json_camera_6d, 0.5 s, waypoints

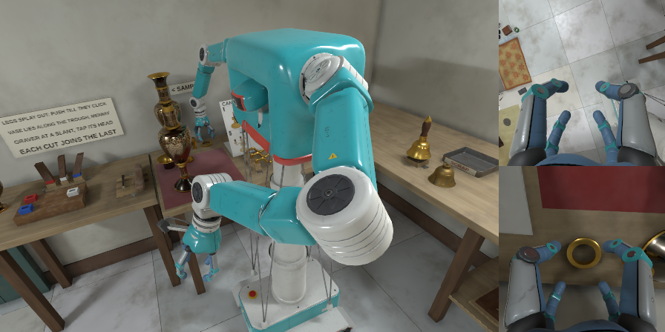R -257 -175 1604, 11 84 53, -93 -10 35, 81, tips 0 -48 123, 47 0 123, 0 47 123, -47 0 123. L -124 238 645, -24 88 41, -73 -44 52, 56, tips 0 35 123, 34 0 123, 0 -34 123, -34 0 123. Base. Camera 735, -9 -84 -53
{"right": {"position": [-0.257, -0.175, 1.604], "rotation": [-0.350, 0.535, -0.769, -0.930, -0.103, 0.352], "gripper": 0.081, "thumb": [0.000, -0.048, 0.123], "index": [0.047, 0.000, 0.123], "middle": [0.000, 0.047, 0.123], "ring": [-0.047, 0.000, 0.123]}, "left": {"position": [-0.124, 0.238, 0.645], "rotation": [-0.641, 0.176, -0.747, -0.730, -0.439, 0.523], "gripper": 0.056, "thumb": [0.000, 0.035, 0.123], "index": [0.034, 0.000, 0.123], "middle": [0.000, -0.034, 0.123], "ring": [-0.034, 0.000, 0.123]}, "base": [0.000, 0.000, 0.000]}

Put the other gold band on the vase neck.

{"right": {"position": [-0.254, -0.138, 1.625], "rotation": [-0.359, 0.535, -0.765, -0.927, -0.106, 0.360], "gripper": 0.082, "thumb": [0.000, -0.048, 0.123], "index": [0.048, 0.000, 0.123], "middle": [0.000, 0.048, 0.123], "ring": [-0.047, 0.000, 0.122]}, "left": {"position": [-0.124, 0.238, 0.645], "rotation": [-0.641, 0.177, -0.747, -0.730, -0.439, 0.523], "gripper": 0.056, "thumb": [0.000, 0.035, 0.123], "index": [0.034, 0.000, 0.123], "middle": [0.000, -0.034, 0.123], "ring": [-0.034, 0.000, 0.123]}, "base": [0.000, 0.000, 0.000]}
